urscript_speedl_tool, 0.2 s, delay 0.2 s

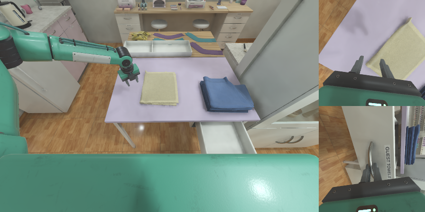R 436 757 38, -1 48 88, -1 -88 48, 10. L -173 521 531, -1 98 20, 87 -9 49, 50. Base. Head 0 56. Camera 1490, 0 83 55, 100 0 0

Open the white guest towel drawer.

speedl(in_tool([0.000, -0.001, -0.003, 0.00, 0.00, 0.00]), a=5) # right
rq_move(254) # right
speedl(in_tool([0.000, 0.000, 0.000, 0.00, 0.00, 0.00]), a=5) # left
rq_move(139) # left
set_base([0.000, 0.000, 0.00])
set_head([0.00, 0.00])
